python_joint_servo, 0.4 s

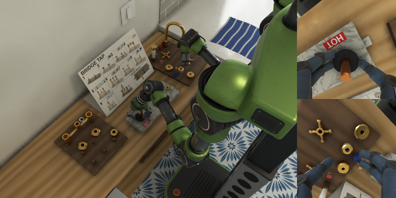R joints 6 -1 110 -25 -77 -141, 494 -309 117, 0 0 -100, -69 72 0, 52, tips 0 -35 145, 12 34 147, -12 34 147. L joints -25 0 99 -39 -89 -104, 470 118 56, 0 0 -100, 59 81 0, 46, tips 0 32 145, 12 -31 146, -12 -32 146. Torso joints 780. Base. Camera -10 644 1262, 35 -44 -83, -78 -62 0
right.servo_j([0.102, -0.024, 1.924, -0.439, -1.352, -2.462])
right.gripper.move(0.052)
right.move_thumb(0.000, -0.035, 0.145)
right.move_index(0.012, 0.034, 0.147)
right.move_middle(-0.012, 0.034, 0.147)
left.servo_j([-0.433, -0.001, 1.720, -0.686, -1.558, -1.819])
left.gripper.move(0.046)
left.move_thumb(0.000, 0.032, 0.145)
left.move_index(0.012, -0.031, 0.146)
left.move_middle(-0.012, -0.032, 0.146)
torso.move(0.780)
base.move(0.000, 0.000, 0.000)

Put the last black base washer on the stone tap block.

right.move_thumb(0.000, -0.035, 0.146)
left.servo_j([-0.434, -0.001, 1.689, -0.691, -1.537, -1.796])
left.gripper.move(0.031)
left.move_thumb(0.000, 0.020, 0.142)
left.move_index(0.012, -0.023, 0.145)
left.move_middle(-0.012, -0.022, 0.144)
